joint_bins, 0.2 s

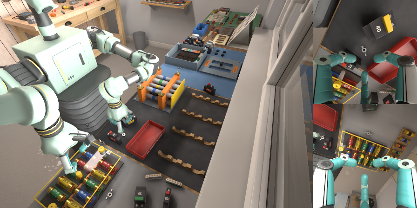R joints 130 55 -119 104 -103 109 -73, 451 -336 1011, 0 0 -100, -16 -99 0, 42, tips 0 -29 133, 25 14 132, -25 14 133. L joints 78 3 -82 103 -144 123 124, 393 -70 833, 0 0 -100, 35 94 0, 45, tips 0 31 132, 27 -15 132, -26 -15 132. Torso joints 280. Base. Camera 814 -429 1492, -36 61 -70, 88 48 -4

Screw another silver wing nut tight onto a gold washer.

128 128 128 128 128 128 128 74 128 128 128 128 128 128 128 128 128 127 128 120 126 131 117 135 80 128 128 128 128 128 128 128 128 128 128 128 128 128
